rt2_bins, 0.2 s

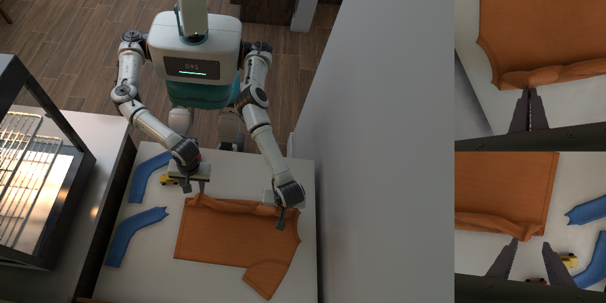R 539 57 839, 1 0 -100, 1 -100 0, 50. L 548 354 817, -26 0 -97, 1 -100 0, 4. Base. Camera 937 208 1829, -49 -4 -87, -11 99 1

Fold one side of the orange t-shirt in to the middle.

0 130 127 133 129 122 128 155 128 128 128 128 128 128 254 128 128 128
